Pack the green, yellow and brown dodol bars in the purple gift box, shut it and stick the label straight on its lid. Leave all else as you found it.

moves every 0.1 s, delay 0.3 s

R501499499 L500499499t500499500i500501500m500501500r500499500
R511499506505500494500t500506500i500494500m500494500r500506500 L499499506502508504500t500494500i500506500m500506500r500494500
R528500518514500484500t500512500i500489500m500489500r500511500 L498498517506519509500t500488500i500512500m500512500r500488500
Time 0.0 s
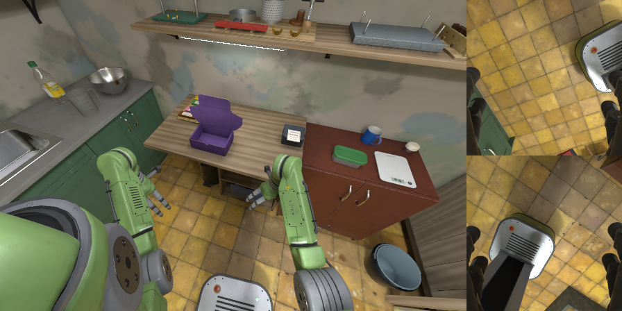C550 R534670332489599506596509527126t518426647i518574647m482574647r482426647e548624254 L419662330504600506574501432126t518574647i518426647m482426647r482574647e450622261

R541500526521499475500t500511500i500489500m500489500r500511500 L497498529509532516500t500489500i500512500m500512500r500488500
R548497530526496468500t500509499i500490499m500490499r500511499 L495499539510542523500t500491500i500511500m500511500r500489500
R548493529528494465500t500506500i500489500m500489500r500511500 L495500543510546527500t500494500i500511500m500511500r500489500
R544491526528492465500t500505500i500489500m500489500r500511500e501512484 L496499543509546530500t500495500i500511500m500511500r500489500e504510496
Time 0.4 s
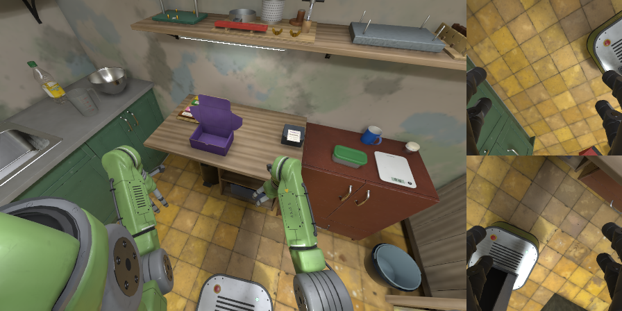C550 R542671338504598519596490528114t518435647i518565647m482565647r482435647e548626252 L418661336496599511559511420114t518565647i518435647m482435647r482565647e450623261

R540489521525489466500t500506500i500488500m500488500r500512500e502506484 L496499541507545533500t500495500i500511500m500511500r500489500e505509493
R535487516523487467500t500507500i500489500m500489500r500511500e503503483 L497499538505544536500t500493500i500511500m500511500r500489500e504510492
R531487513521485469500t500508500i500489500m500489500r500511500 L498498536503542539500t500492500i500511500m500511500r500489500
R526487511518483470500t500508500i500488500m500488500r500512500 L498497534501539541500t500491500i500512500m500512500r500488500
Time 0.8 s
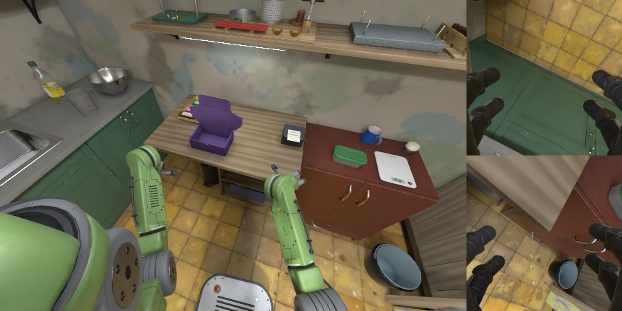C550 R563667352544571555575437522093t518443647i518553647m482553647r482448647e548632243 L415661355472590534487532406092t518557647i518448647m482448647r482552647e451627262

R523488509514483471500t500508500i500488500m500488500r500512500 L499497532499536544500t500491500i500505500m500505500r500495500
R520489508511483473500t500509500i500489500m500489500r500511500 L500497529497533546500t500491500i500505500m500505500r500495500
R519490507508482474500t500509500i500495500m500495500r500505500 L501496526496531547500t500492500
R517491506505481475500t500511500i500496500m500496500r500504500 L502494524495529548500t500496500
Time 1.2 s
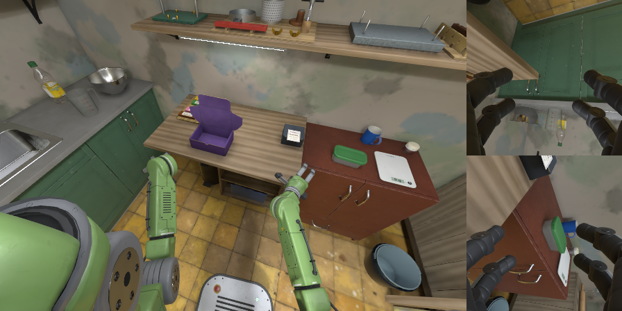C550 R576660359552530580535407512070t518453647i518539647m482539647r482461647e550634233 L413660372454566559424505435069t518547647i518461647m482461647r482539647e453632260

R516492506501481477500t500501499i500497499m500497499r500503499 L505494521493527549500t500495500
R515493505498482477500t500509498i500483496m500483496r500516496 L507494519493525550500t500496499i500506499m500506499r500494499
R515491504497482477500t500503500i500499500m500499500r500501500e500506510 L509495517492524551500t500491498i500514497m500514497r500486497
R515491504495481477500t500504501r500497501 L510496515492523551500t500499500i500499500m500499500r500501500
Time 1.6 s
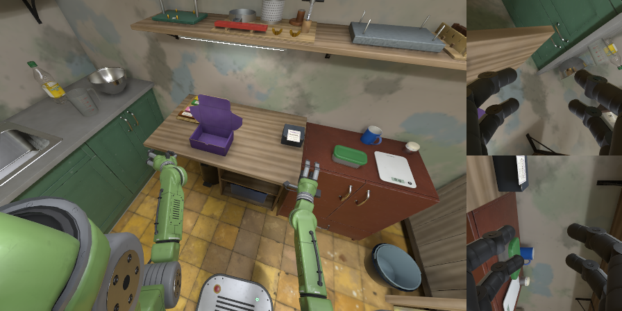C550 R583656363535505594495400507051t518465647i518531647m482531647r482469647e550639229 L414657384449536578421444474058t518538647i518464647m482464647r482536647e453635259

R515490502492481477500t500501501 L510496511492522551500i500496501m500496501r500504501
R516491498488482477500 L511494507492521551500
R517491494484482476500 L513494502492520551500
R519491492481483476500t500501500 L515494498493519552500
